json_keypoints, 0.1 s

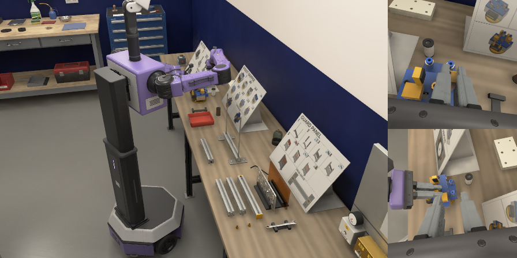R 607 17 266, 32 60 -73, 88 -47 0, 28. L 595 112 126, 72 -38 -58, -47 -88 0, 12. Base. Camera -774 -1511 1138, 53 65 -54, 77 -63 -2
{"right": {"points": [568.8, -55.9, 353.1, 585.7, 28.0, 265.6, 628.5, 5.3, 265.4]}, "left": {"points": [508.2, 157.8, 195.6, 587.2, 98.1, 125.9, 602.0, 126.3, 125.9]}, "base": [0.0, 0.0, 0.000]}

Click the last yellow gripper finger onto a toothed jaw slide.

{"right": {"points": [568.4, -56.0, 352.8, 585.4, 27.9, 265.3, 628.1, 5.2, 265.2]}, "left": {"points": [507.3, 157.7, 195.2, 583.8, 93.0, 125.8, 603.8, 130.9, 125.7]}}
